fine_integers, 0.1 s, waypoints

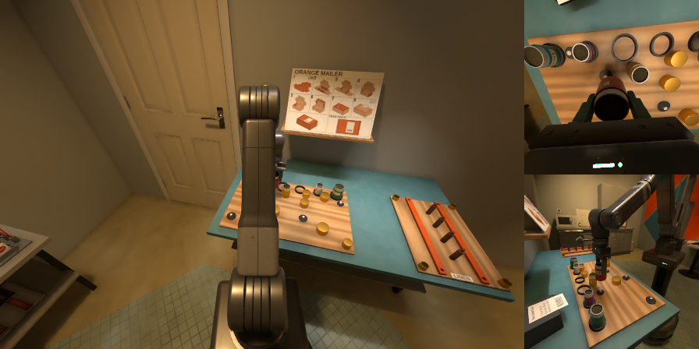R 644 -94 898, -1 0 -100, -28 -96 0, 57. Base. Camera -83 -4 1540, 76 -3 -65, -4 -100 0
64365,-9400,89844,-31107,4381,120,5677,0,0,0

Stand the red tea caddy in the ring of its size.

69016,-13835,91528,-31071,4376,37,4700,21,-29,-4
